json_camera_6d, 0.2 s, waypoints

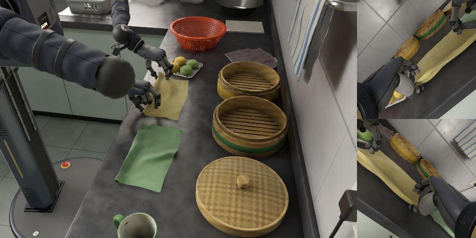R -105 -45 1046, 33 77 54, 94 -25 -22, 38, tips 15 20 125, 25 73 126, 6 74 125, -10 41 63, -21 39 58. L -66 -170 1202, 33 78 54, -87 3 49, 37, tips 15 -22 124, 24 -73 126, 6 -74 125, -10 -40 64, -21 -39 58. Base. Camera 648, 0 -78 -63
{"right": {"position": [-0.105, -0.045, 1.046], "rotation": [0.035, -0.584, 0.811, 0.943, -0.249, -0.221], "gripper": 0.038, "thumb": [0.015, 0.020, 0.125], "index": [0.025, 0.073, 0.126], "middle": [0.006, 0.074, 0.125], "ring": [-0.010, 0.041, 0.063], "little": [-0.021, 0.039, 0.058]}, "left": {"position": [-0.066, -0.170, 1.202], "rotation": [-0.360, 0.630, -0.688, -0.872, 0.034, 0.488], "gripper": 0.037, "thumb": [0.015, -0.022, 0.124], "index": [0.024, -0.073, 0.126], "middle": [0.006, -0.074, 0.125], "ring": [-0.010, -0.040, 0.064], "little": [-0.021, -0.039, 0.058]}, "base": [0.000, 0.000, 0.000]}

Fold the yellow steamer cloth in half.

{"right": {"position": [-0.106, -0.049, 1.043], "rotation": [0.035, -0.580, 0.814, 0.945, -0.246, -0.216], "gripper": 0.050, "thumb": [0.015, 0.013, 0.124], "index": [0.024, 0.078, 0.125], "middle": [0.006, 0.079, 0.125], "ring": [-0.010, 0.041, 0.065], "little": [-0.021, 0.039, 0.059]}, "left": {"position": [-0.068, -0.174, 1.199], "rotation": [-0.363, 0.631, -0.686, -0.871, 0.032, 0.490], "gripper": 0.051, "thumb": [0.015, -0.013, 0.124], "index": [0.023, -0.078, 0.125], "middle": [0.006, -0.080, 0.125], "ring": [-0.010, -0.040, 0.066], "little": [-0.021, -0.039, 0.058]}, "base": [0.000, 0.000, 0.000]}
